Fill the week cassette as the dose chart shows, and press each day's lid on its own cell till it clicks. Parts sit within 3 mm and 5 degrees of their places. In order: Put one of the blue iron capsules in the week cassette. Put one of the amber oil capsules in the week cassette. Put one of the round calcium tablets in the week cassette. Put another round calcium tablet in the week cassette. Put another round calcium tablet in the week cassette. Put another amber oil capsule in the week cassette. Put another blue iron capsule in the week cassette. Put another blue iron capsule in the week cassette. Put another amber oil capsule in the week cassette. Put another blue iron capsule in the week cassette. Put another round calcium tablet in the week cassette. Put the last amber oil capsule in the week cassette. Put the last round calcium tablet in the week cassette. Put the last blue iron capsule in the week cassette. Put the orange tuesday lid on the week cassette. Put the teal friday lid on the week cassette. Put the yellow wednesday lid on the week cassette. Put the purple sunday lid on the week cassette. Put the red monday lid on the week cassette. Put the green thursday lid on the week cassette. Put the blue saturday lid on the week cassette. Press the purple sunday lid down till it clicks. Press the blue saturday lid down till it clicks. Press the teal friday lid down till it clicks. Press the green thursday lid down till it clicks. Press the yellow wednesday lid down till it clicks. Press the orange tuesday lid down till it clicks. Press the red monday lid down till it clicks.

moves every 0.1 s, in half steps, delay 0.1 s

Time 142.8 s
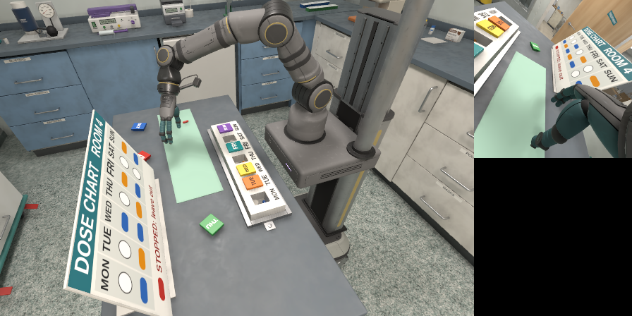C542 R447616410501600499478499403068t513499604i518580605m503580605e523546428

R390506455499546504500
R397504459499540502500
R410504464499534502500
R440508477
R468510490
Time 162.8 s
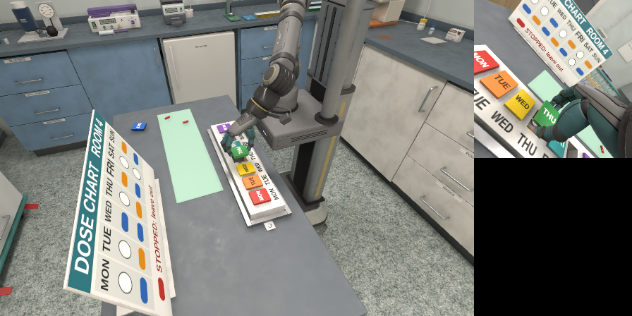C542 R500617389498600500405498469041t513513604i517566605m503566605e543537469

hold
hold
R497500500
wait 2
R498502503503500500500
R498506506
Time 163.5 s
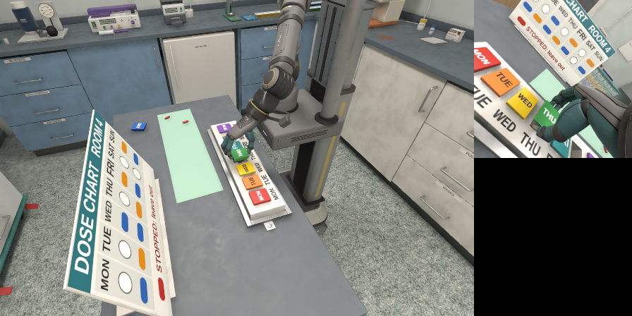C542 R500619389498600499405498469041t513513604i517566605m503566605e543537468

R497510508503498500500
R498514506
R498516506
R499518504
hold
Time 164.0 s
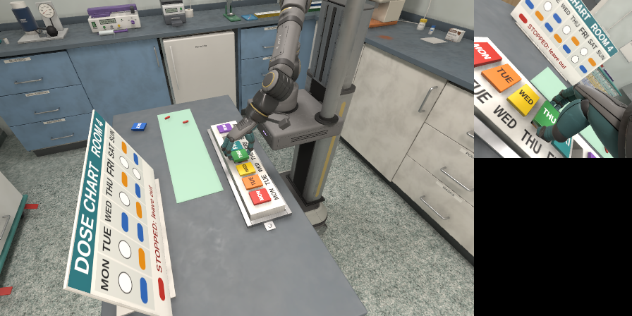C542 R500621390498600501405499468041t513513604i517566605m503566605e543537468

hold
hold
R497500500
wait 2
Rt500511498i500494499m500496499
R499502502t501500500i500500501m500500501
Rt500499500i500501500m500501500
